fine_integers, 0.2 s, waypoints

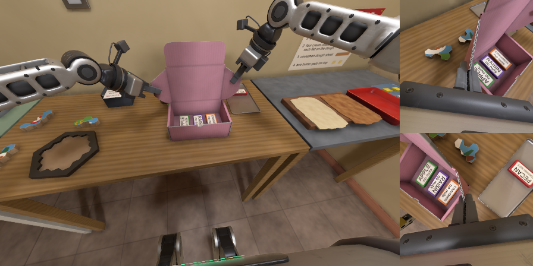R 574 -185 982, 28 32 -90, 76 -65 0, 2. L 568 101 958, 52 -60 -61, -76 -65 0, 2. Base. Head -6 48. Camera 118 -8 1213, 66 -7 -74, -11 -99 0
57434,-18508,98190,-26327,-12188,-5895,194,56803,10105,95829,23014,-10585,11313,188,0,0,0,-1061,8387

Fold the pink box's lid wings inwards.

57021,-18078,98193,-27389,-10265,-6012,0,56250,9477,95783,24169,-8971,11744,0,19,1,0,-1069,8380
